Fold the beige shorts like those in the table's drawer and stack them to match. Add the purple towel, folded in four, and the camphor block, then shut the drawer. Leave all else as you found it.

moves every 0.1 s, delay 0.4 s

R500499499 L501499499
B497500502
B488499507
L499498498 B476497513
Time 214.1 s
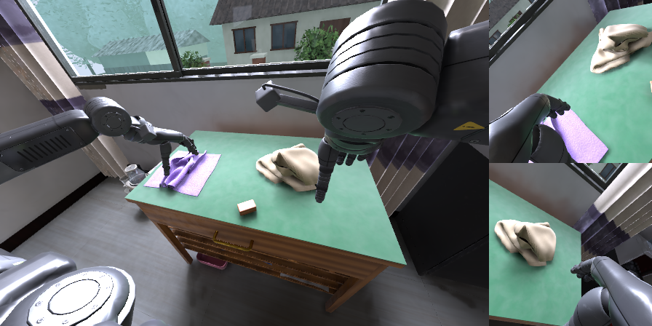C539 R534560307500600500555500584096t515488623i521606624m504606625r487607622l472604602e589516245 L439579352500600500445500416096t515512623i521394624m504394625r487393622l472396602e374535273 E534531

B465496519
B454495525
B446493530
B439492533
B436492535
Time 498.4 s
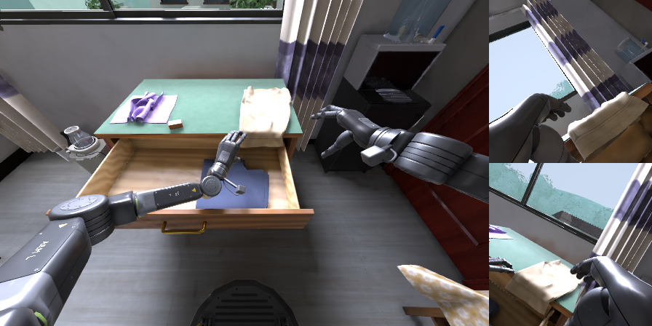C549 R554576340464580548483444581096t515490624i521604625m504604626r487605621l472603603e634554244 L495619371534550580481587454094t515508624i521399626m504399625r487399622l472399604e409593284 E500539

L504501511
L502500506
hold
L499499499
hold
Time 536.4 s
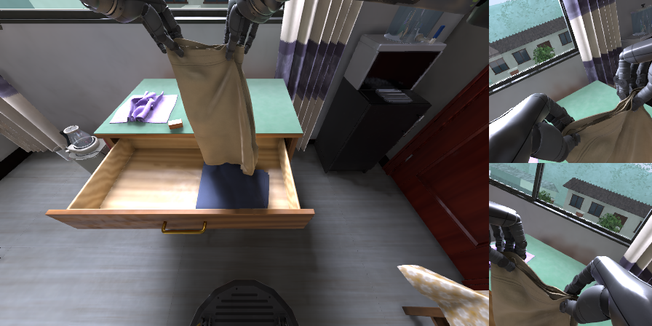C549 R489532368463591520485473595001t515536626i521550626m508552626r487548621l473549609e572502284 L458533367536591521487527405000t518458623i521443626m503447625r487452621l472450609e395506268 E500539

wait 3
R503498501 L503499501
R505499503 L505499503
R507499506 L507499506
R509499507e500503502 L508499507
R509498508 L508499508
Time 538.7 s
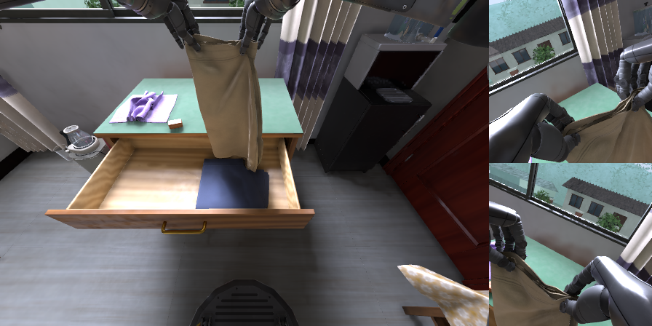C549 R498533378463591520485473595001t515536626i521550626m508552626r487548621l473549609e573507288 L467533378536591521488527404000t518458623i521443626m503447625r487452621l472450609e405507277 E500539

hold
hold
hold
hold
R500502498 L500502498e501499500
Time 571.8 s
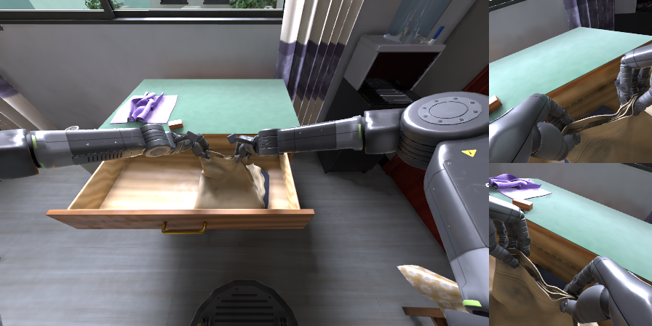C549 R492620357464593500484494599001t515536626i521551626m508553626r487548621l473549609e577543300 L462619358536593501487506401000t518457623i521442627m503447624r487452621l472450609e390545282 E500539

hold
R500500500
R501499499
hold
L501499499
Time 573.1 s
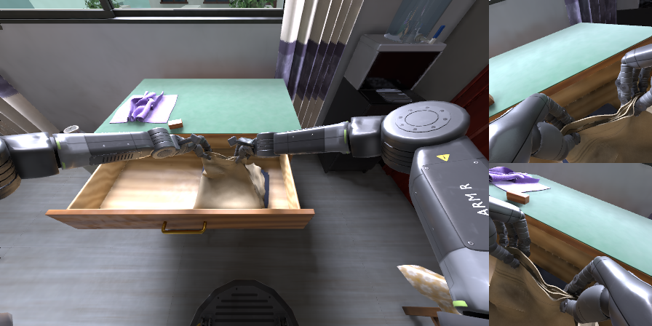C549 R492626362464593500485494599001t515536626i521551626m508553626r487548621l473549609e574547301 L461625363536593501487506401000t518457623i521442627m503447624r487452621l472450609e393548285 E500539

R500502502499500500500 L501502501499500500500
R500504505498500500500 L500505505498500500500
R500508508497500500500 L500508509497500500500
R500509510497500500500e488507503 L499509511497500500500e510510507
R499510510497500500500e491514502 L499511511497500500500
R500510510496500500500e493519502 L498512510496500500500
R499510510496500500500e493522501 L499511510496500500500
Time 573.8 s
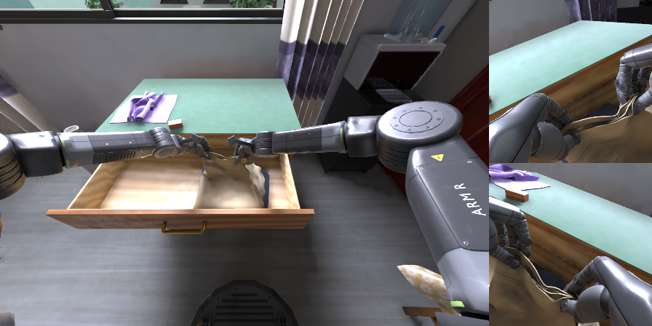C549 R491628363464593498484496599001t515536626i521551626m508553626r487548621l473549609e572547302 L461627364536593499487504401000t518457623i521442627m503447624r487452621l472450609e394548286 E500539

R499510511496500500500e491524501 L499511511496500500500
R499511510495500500500e490526500 L500511511496500500500
R501512510495500500500e488524500 L500511511495500500500
R500510509496500500500e486520500 L500509510495500500500
R500508508496500500500 L500508508496500500500
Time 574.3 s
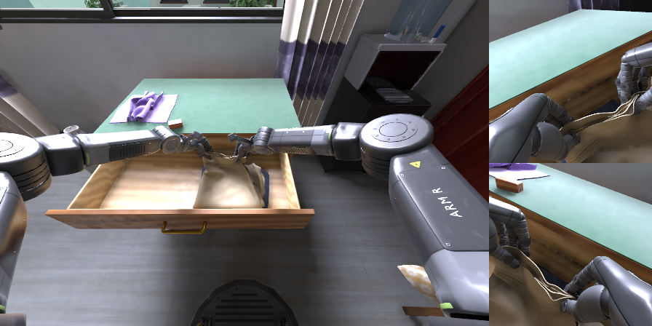C549 R491633368464593492484503599001t515536626i521551626m508553626r487548621l473549609e568553303 L460633370536593493487497401000t518457623i521442627m503447624r487452621l472450609e399554289 E500539

R500506505497500500500 L500506505497500500500
R500504503498500500500 L500504503
L500501501499500501500
L501499500
hold
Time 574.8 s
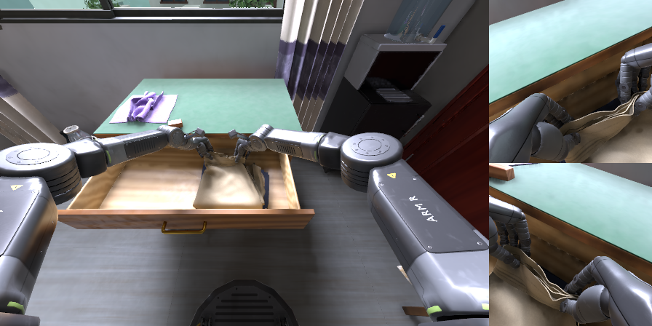C549 R490639373464592484484511598001t515536626i521551626m508553626r487548621l473549609e563564302 L460639375537592485487489401000t518457623i521442627m503447624r487452621l472450609e405562292 E500539

hold
hold
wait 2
L500498499
hold
hold
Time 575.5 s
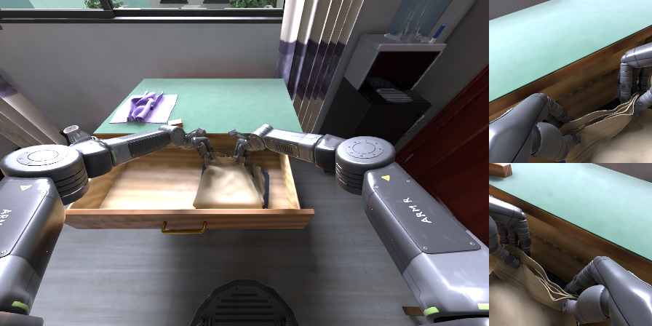C549 R490640374464592483484512598001t515536626i521551626m508553626r487548621l473549609e561566302 L460640375536592484487488402000t518457623i521442627m503447624r487452621l472450609e407564293 E500539

R501499499
R501499499499500500500
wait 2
Rt506545475i497477488m497488493r500502501l499503501 Lt503466480i498525488m501508496r500498501l500498501
Rt503522490i499495497m497500497r499512502l498510502 Lt500487492i499509495m501496499r500490501l498491501
Rt501493498i500515500m498514499r498525502l498521501 Lt498513501i500490499m501485501r499479502l499479501
Rt501481499i499521500m500519500r500527501l500523500 Lt497524502i500484499m501480501r499477501l501478500
Rt501478500i499521499m500520500r501517499l501515499 Lt497527502i500483499m500481501r501485499
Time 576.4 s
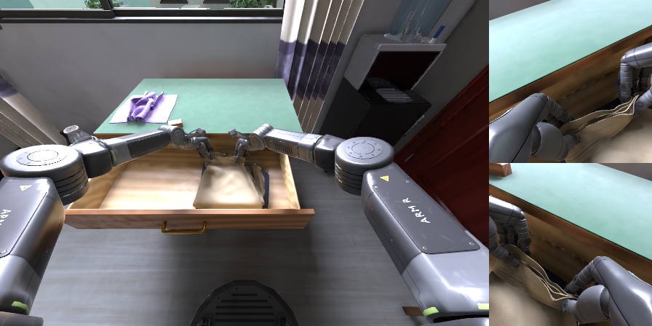C549 R490640374464592482484513598001t515536626i521551626m508553626r487548621l473549609e560566302 L460640375536592484487488402000t518457623i521442627m503447624r487452621l472450609e407564293 E500539

Rt500484500m500511500r502506498l501508499 L501498499t498517501i500489500m500490500r501492498l502492499
Rt500496500i500504499m500504500l501504499 Lt500505500i500497500m500497500l500496499
Lm500501500
Rm500499500 Li500502500
hold
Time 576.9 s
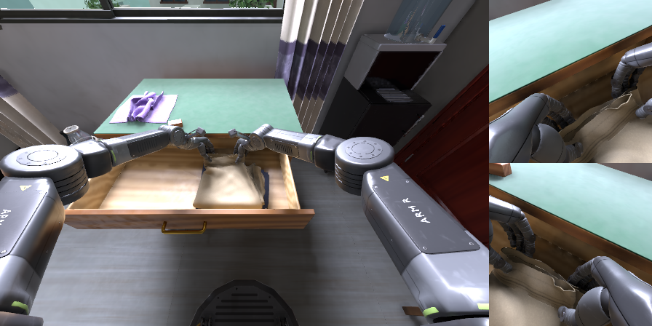C549 R490640374464592482484513598033t515523624i521571626m504571625r487575623l471573610e560566302 L460640375536592484487488402033t515476625i521428625m504428625r487429623l472427610e407564293 E500539

hold
hold
hold
R501490499503500500500 L500491498502500500500
R502480500506500500500t500498500i500502500m500502500r500502500l500503500 L500482498505500500500t500502500i500497500m500498500r500497500l500498500
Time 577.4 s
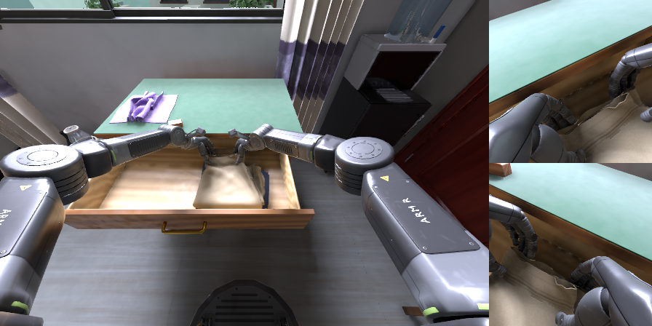C549 R490640374464592482484513598041t515519624i521575625m504575625r488575622l472576609e560566302 L460640375536592484487488402041t515481625i521426625m504425625r487426621l472423609e407563293 E500539

R503470499509501500500 L498471498508500500500
R504466496510501500500m500502500 L498467496510500500500i500498500m500498500
R505464493512500500500 L495464493512499500500e481471490
R506465489513500500500t500497500i500502500m500503500r500503500l500502500 L494465490513499500500t500502500i500498500m500498500r500498500l500498500e480468487
R507466486513500500500t500492500i500507500m500508500r500508500l500508500 L492465486514500500500t500508500i500493500m500492500r500492500l500492500e479471485
R508468484512500500500l500507500 L492468483512501501500i500493500
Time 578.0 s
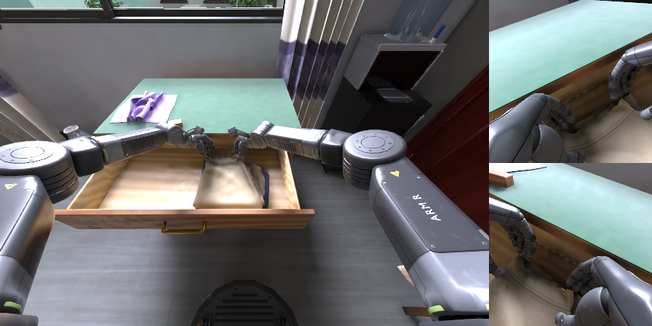C549 R491634375464593489485506599043t515518624i521576625m504576625r488576622l472579609e564560302 L459634375536593489487493401043t515482625i521424625m504424625r487423621l472421609e404559291 E500539

R509469485510500497500e520484494 L491469483510500504500
R509470485507500494500 L490470484507499507500
R511471485506500491500 L488470484505499508500
R513472484505501491500 L486472482505500509500
R515473483505501491500 L485473481505500509500
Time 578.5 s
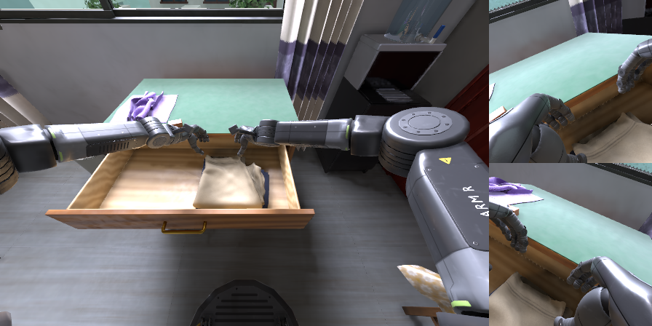C549 R493617371465593509485485598056t515511624i521582625m504583625r488583622l472586609e576549301 L456617371536593510487515402056t515489625i521418625m504417625r487417621l472414609e392545284 E500539

R516474481505501491500e511475491 L484474480505500509500
R517476481505500491500e511475490 L482475480504499509500
R518477481504500491500 L481477479504499509500
R518481482504501492500 L482481480504499508500
R517484484503501494500 L484484482504500507500
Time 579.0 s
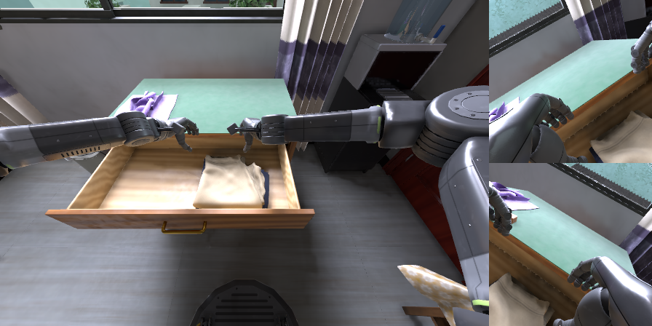C549 R499603364477595520484476596060t515509624i521584625m504584625r488585622l472587609e583538298 L448603364523595520486524404060t515491625i521416625m504416625r487415621l472413609e383541274 E500539

R514489487502500495500 L487488486503500505500
R510491490502500496500 L491491490502500504500
L496495494
R503497498
R501499499
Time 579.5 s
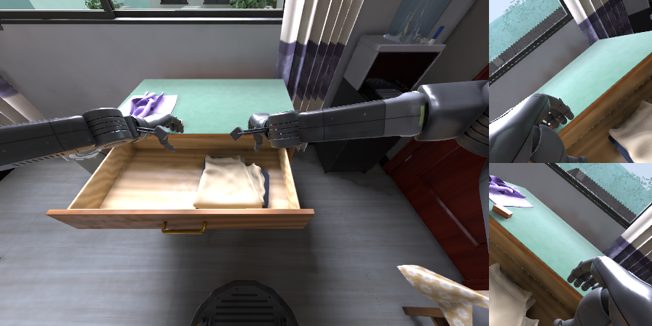C549 R508593356490596528481471594060t515509624i521584625m504584625r488585622l472587609e589528293 L439593355509596528483529406060t515491625i521416625m504416625r487415621l472413609e375538263 E500539

hold
hold
hold
hold
B501505500
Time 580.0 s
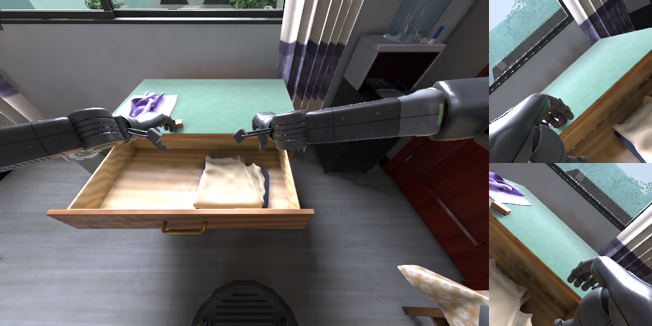C549 R511591353494595530480470593060t515509624i521584625m504584625r488585622l472587609e591526292 L436591352506595529482530406060t515491625i521416625m504416625r487415621l472413609e373538260 E500539

B504513500
B507522500
B509530501
B512539501
B514546501
L498499499 B516552500
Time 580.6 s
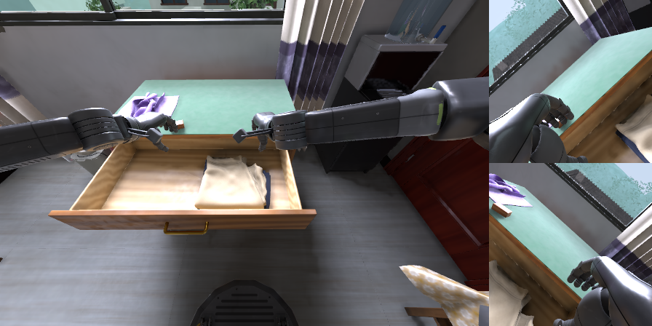C549 R511591353493595530480470593060t515509624i521584625m504584625r488585622l472587609e590527292 L436591352505595529482530406060t515491625i521416625m504416625r487415621l472413609e373538260 E500539

B517557500
B518560501
B519563501
B520565501
B520565501
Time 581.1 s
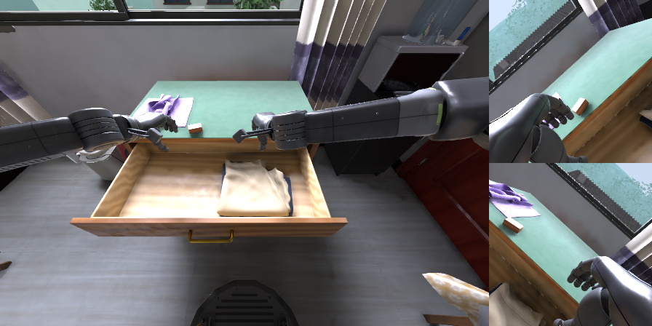C549 R511591353494595530480470593060t515509624i521584625m504584625r488585622l472587609e593527291 L436591352506595529482530406060t515491625i521416625m504416625r487415621l472413609e376538259 E500539

B520564501
B519561501
B517557501
B515552501
B514546500
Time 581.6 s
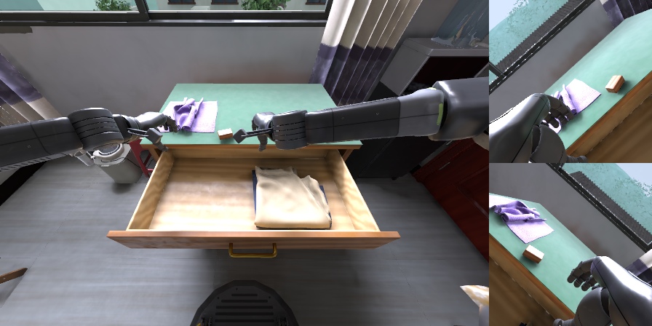C549 R511591353494595529480470593060t515509624i521584625m504584625r488585622l472587609e594526291 L436591352506595529482530406060t515491625i521416625m504416625r487415621l472413609e377538259 E500539

B512539500
B509530500
B507522501
B504513500
hold
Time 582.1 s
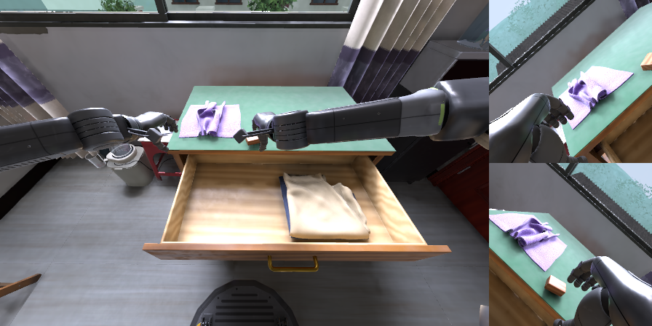C549 R511591353494595530480470593060t515509624i521584625m504584625r488585622l472587609e594526291 L436591352506595529482530406060t515491625i521416625m504416625r487415621l472413609e376538259 E500539

hold
hold
hold
hold
hold
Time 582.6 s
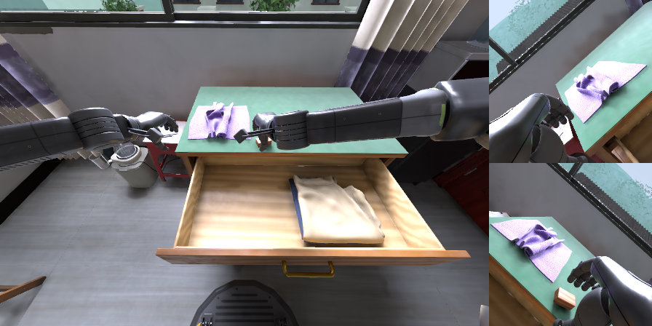C549 R512591353494595529480470593060t515509624i521584625m504584625r488585622l472587609e592526291 L437591352506595529482530406060t515491625i521416625m504416625r487415621l472413609e374538260 E500539

hold
hold
R496499508498499500500t500502500i500498500m500499500r500499500l500499500 L504499508498501501500t500498500i500501500m500501500r500501500l500501500
R490499517496499499500t500506500i500495500m500495500r500495500l500495500 L507500517497502501500t500494500i500505500m500507500r500505500l500507500
R484501527495498499500t500506500i500495500 L510503527495503501500m500505500l500505500
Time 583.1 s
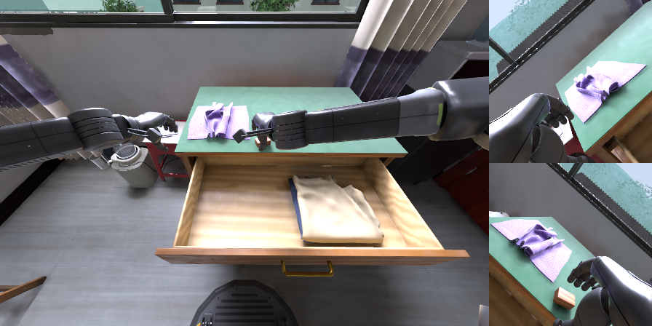C549 R511591353494595529480470593060t515509624i521584625m504584625r488585622l472587609e591526292 L436592352506596529482530406060t515491625i521416625m504416625r487415621l472413609e374538260 E500539

R482503531494497499500t500505500i500495500m500495500r500495500l500495500 L512506531493503502500t500495500i500505500m500505500r500505500l500504500
R483504532493497498500t500504500i500495500m500495500r500495500l500495500e469503512 L513507532493503502500t500496500i500505500m500505500r500505500l500504500
R485505531493497498500t500504500m500495500r500495500e467505512 L512507530493503502500t500496500i500505500r500505500
R486507529493498498500t500499500i500501500m500499500l500497500e468509511 L510509528493503502500t500500499i500501500m500501500
R488508527493498499500t500509499i500496500m500498500e470515511 L509510527493504503500t500491499i500505500m500502500
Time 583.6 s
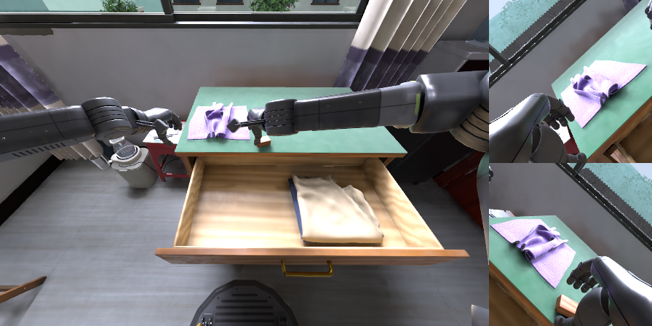C549 R506592361495597524478476594050t515514624i521579625m504580625r488580622l473582609e585527294 L438593360506597524479524405050t515486625i521420625m504421625r487419621l472419609e377536266 E500539

R490510525493497499500t500501500i500499500 L509512525494504502500t500499500i500501500m500501500
R493511524494497499500t500507499i500496500m500497500 L509512523494503502500t500494500i500504500m500502500
R495516521t500498500i500501500m500499500 L508516520t500502500i500499500m499500500
R496519519 L507517518499501501500t500502500m500499500
R497522515i500501500m500501500 L504517515m500499500e517513514
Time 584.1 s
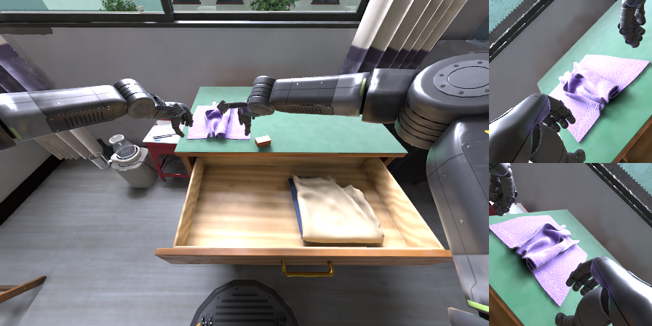C549 R499596375497599510473489596040t515520624i521575625m504575625r488575622l473577609e570530300 L443598374503599510473510404039t515479624i521426625m504425625r487425621l472422609e391534281 E500539

R499522512 L503516512
R501517508 L501513508
R501512505500500500500 L502508506
R501506502 L501503502
hold
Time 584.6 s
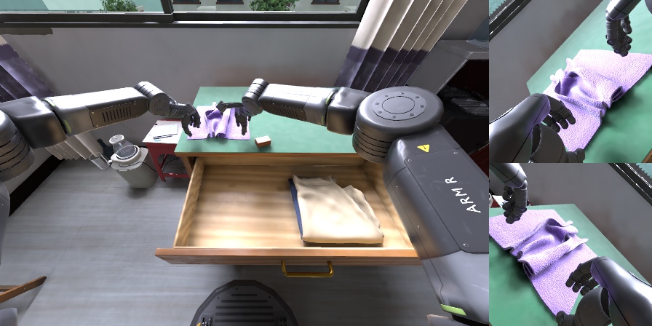C549 R496606385498600506471494595039t515520624i521574625m504574625r488575622l473577609e559541303 L446607384502600505470505405039t515480624i521426625m504425625r487425621l472422609e401540290 E500539

L500499499
hold
hold
R501501498 L501501499
R501504498 L501504498
R501506498 L501506498
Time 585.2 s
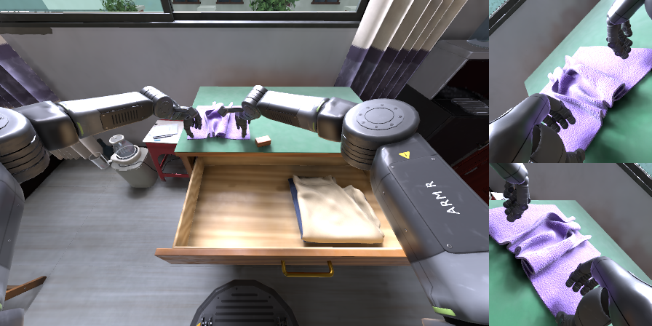C549 R496610387498600505471494595040t515520624i521574625m504574625r488575622l473577609e556547303 L446610386502600506470506405040t515480624i521426625m504425625r487425621l472422609e404543292 E500539

R501506498 L501507499
R501506498501500500500e496502500 L501506499
R501506497 L501505499
R500503498 L501502499
R500501498 L501501498
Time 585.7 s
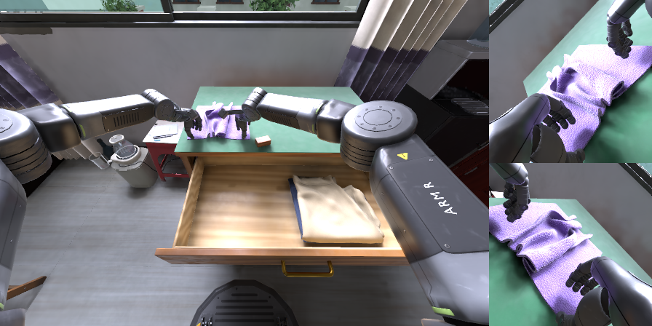C549 R496612387498600505471494595040t515520624i521574625m504574625r488575622l473577609e556548303 L446613386502600506470506405040t515480624i521426625m504425625r487425621l472422609e404544292 E500539

hold
hold
hold
hold
L501499499
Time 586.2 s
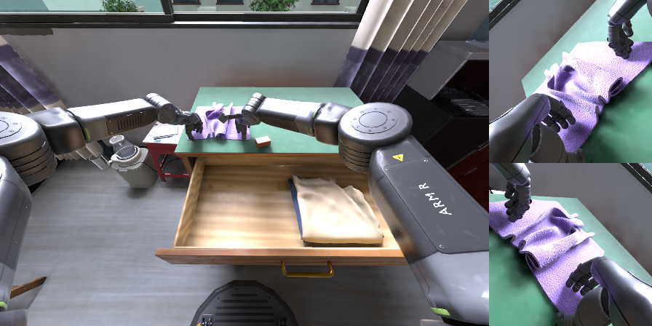C549 R496615387498600506471494595040t515520624i521574625m504574625r488575622l473577609e555548303 L446615386502600506470506405040t515480624i521426625m504425625r487425621l472422609e405546292 E500539

R501500499 L501500499
R501501499 L501501499
R501502498 L501502499
R501502498 L501502499
R501503498 L501502499
R501503499 Li500499500
Rt500499501 L501503499m500501500
hold
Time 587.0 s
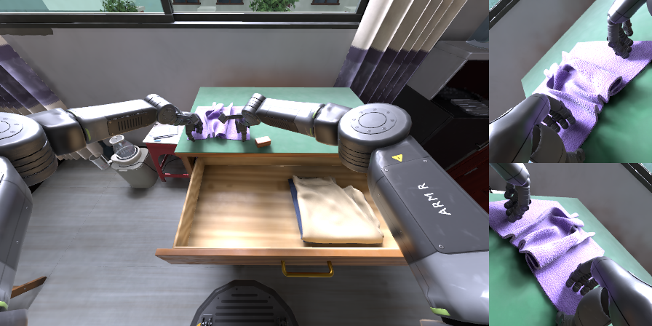C549 R496616387498600506471493595040t515520624i521574625m504574625r488575622l473577609e555549304 L446616386502600506470506405040t515480624i521426625m504425625r487425621l472422609e405546293 E500539

Rt500498501
hold
hold
R501504500496500498500 L500504500496499501500t501500501
R501505500493499497500t499498500m499500500 L501504500493499502500i499499500
